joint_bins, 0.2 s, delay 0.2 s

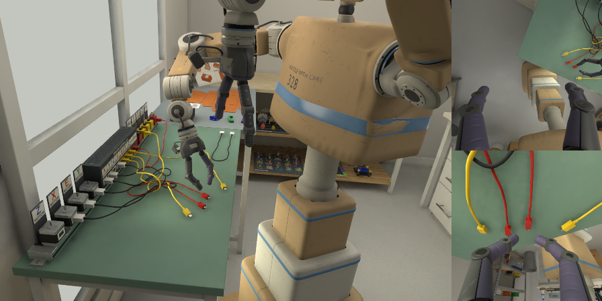R joints 83 30 -112 95 -50 13 -56, 328 -141 54, -22 38 -90, -87 -49 0, 26, tips 0 -22 146, 0 21 147. L joints 140 13 -119 97 -69 45 -100, 377 162 363, 0 0 -100, 0 -100 0, 126, tips 0 75 146, 0 -74 147. Torso joints 555. Base. Camera 623 712 583, -36 -84 -42, -93 37 5

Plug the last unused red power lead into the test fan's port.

121 126 126 119 133 126 123 53 128 128 128 128 128 128 128 128 128 128 128 128 128 255 128 128 128 128 128 128 128 128 128 128
